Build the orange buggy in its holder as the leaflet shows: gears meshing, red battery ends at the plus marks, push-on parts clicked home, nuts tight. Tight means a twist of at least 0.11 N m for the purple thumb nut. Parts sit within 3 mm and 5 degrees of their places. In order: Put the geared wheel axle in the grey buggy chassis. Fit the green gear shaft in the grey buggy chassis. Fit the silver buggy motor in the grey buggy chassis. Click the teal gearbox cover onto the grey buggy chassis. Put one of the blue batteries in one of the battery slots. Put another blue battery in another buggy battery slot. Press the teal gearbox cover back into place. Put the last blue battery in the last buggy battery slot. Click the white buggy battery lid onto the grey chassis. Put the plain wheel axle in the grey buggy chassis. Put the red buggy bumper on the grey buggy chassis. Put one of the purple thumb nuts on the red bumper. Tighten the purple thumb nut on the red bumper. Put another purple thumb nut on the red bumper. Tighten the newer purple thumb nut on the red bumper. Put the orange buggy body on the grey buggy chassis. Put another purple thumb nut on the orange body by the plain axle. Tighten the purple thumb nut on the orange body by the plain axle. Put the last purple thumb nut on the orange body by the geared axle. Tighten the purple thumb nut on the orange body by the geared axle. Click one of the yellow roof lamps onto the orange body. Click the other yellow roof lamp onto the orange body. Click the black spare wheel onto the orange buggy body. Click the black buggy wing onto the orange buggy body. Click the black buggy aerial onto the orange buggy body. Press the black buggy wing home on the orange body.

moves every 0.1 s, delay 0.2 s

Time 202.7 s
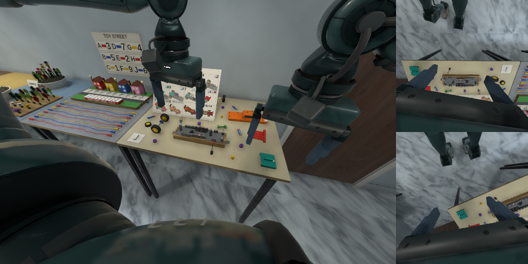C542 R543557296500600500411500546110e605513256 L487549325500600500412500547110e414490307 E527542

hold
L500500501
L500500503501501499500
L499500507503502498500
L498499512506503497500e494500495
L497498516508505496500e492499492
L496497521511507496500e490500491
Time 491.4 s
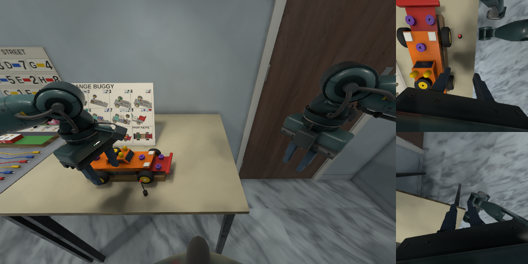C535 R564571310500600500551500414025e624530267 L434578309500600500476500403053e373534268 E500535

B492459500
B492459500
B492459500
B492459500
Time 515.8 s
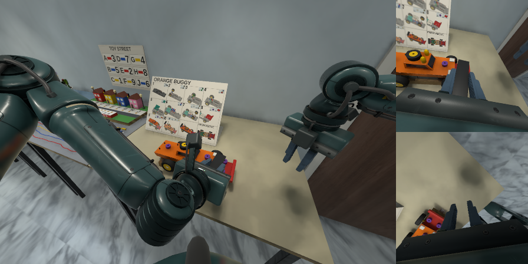C535 R564570310500600500551500414025e627530266 L512572313544547577587500450029e431517304 E500535

B514533516
B514531515
B513530514
B512528513
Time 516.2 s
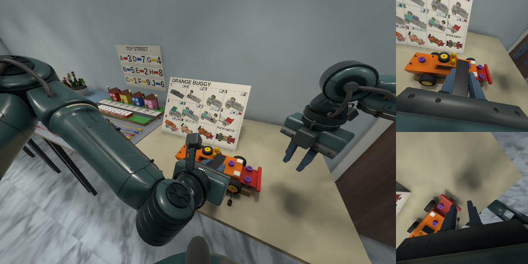C535 R564570310500600500551500414025e626530266 L512572312544547577587500450029e431517304 E500535

B511527513
B511525512
B510523511
B509520510
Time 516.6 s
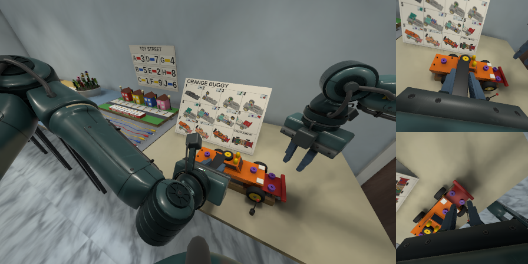C535 R564570310500600500551500414025e626530266 L512572312544547577587500450029e430517304 E500535

B508518509
B508517508
B507515507
B506512506
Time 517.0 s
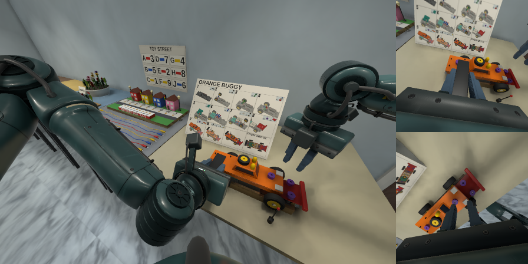C535 R564570310500600500551500414025e625530267 L512572312544547577587500450029e430517304 E500535

B504510505
B503508504
B502506503
hold
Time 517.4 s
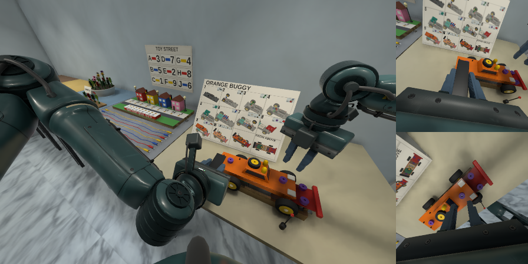C535 R564570310500600500551500414025e625530267 L512572312544547577587500450029e429517305 E500535

B503500500
B511494500
B524486500
B536479500
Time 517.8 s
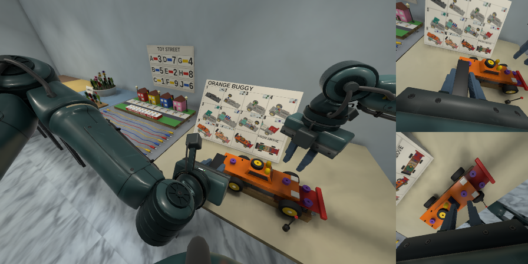C535 R564570310500600500551500414025e624530267 L512572313544546577587500450029e428517304 E500535

B542476500
B540478500
B530483500
B515491500
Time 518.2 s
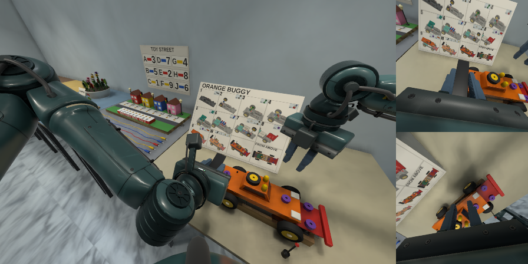C535 R564571310500600500551500414025e624530267 L512572312544547577587500450029e428517304 E500535

hold
hold
hold
hold
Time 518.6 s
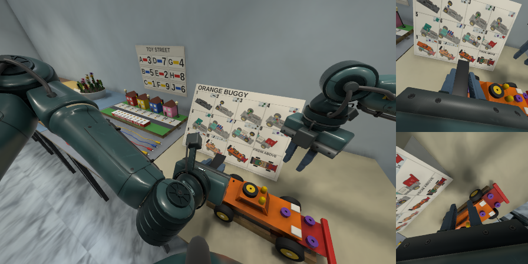C535 R564570310500600500551500414025e625530268 L512572313544547577587500450029e429517305 E500535

hold
L500504500
L500508501
L500514501
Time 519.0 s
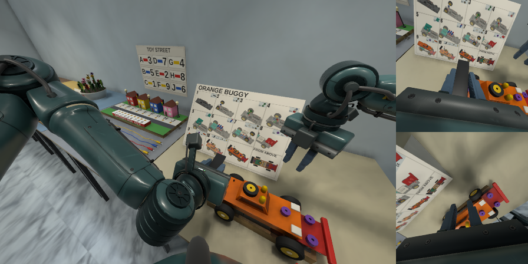C535 R564570310500600500551500414025e624530267 L512572313544547577587500450029e429517305 E500535

L501518501
L501517501
L500514501e504508503
L500512501e505506502
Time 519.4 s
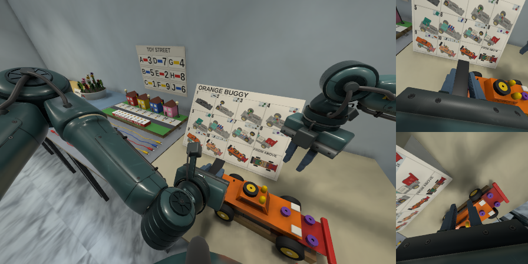C535 R564570310500600500551500414025e624530267 L512580313544547577587500451029e430522307 E500535

L500510500
L500508500
L500510500
hold
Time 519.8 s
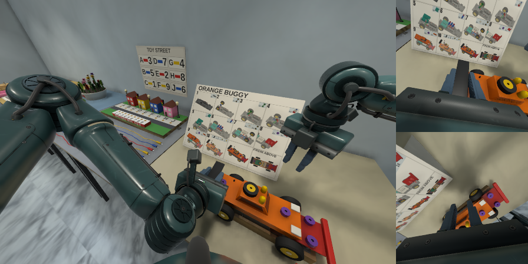C535 R564571310500600500551500414025e625530268 L513582313544545578587500451029e432525308 E500535

hold
L500505500499500501500
L500501500500500500500
L500500500
L500500500500500500510
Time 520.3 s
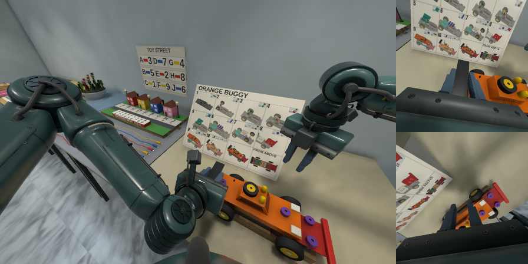C535 R564571310500600500551500414025e624530267 L512582313544545578587500451029e431525307 E500535

L500500500501500500509
hold
L500500500500500500500
hold
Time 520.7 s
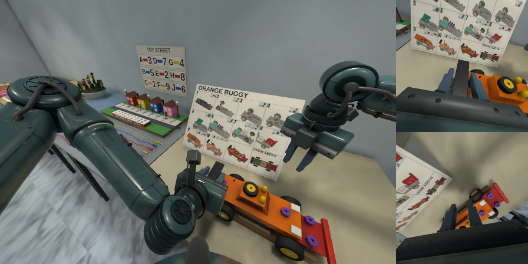C535 R564571310500600500551500414025e624530267 L512582313544545578587500451038e431525307 E500535

hold
L500491500
L501482499499499500500e497485496
L503481492490497501500e497481494
L505485484481495502500e499482494
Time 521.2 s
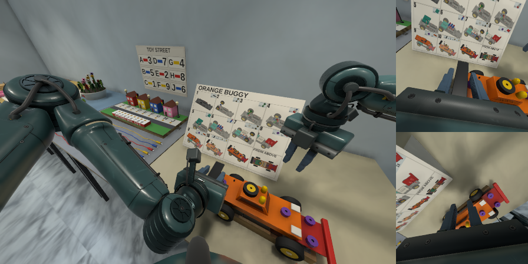C535 R564571310500600500551500414025e624530267 L513577313543547577587499452038e431522307 E500535

L505491479476494502500e500488496
L506497477475492503497e506495500
L506501476475491504500e511498501
L506503475475491505500e513500502
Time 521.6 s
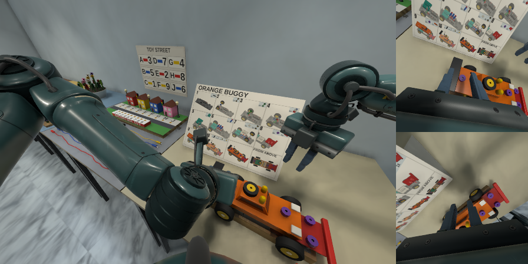C535 R564570310500600500551500414025e624530267 L515574304533573560592488463035e431517305 E500535

L505503475475490505500e514502502
L505504475475489506500
L505505475476489507500
L505505475477488508500
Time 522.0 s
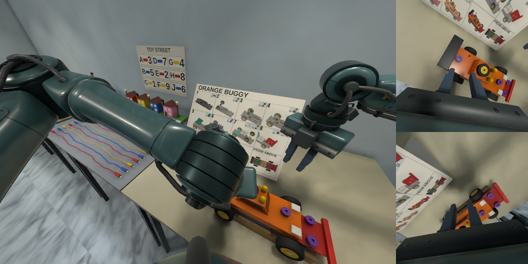C535 R564570310500600500551500414025e624530267 L517575293519592534598486483035e438517306 E500535

L504507475478488509500
L504510476479489509500
L503513482485491507500
L502514490491495505500
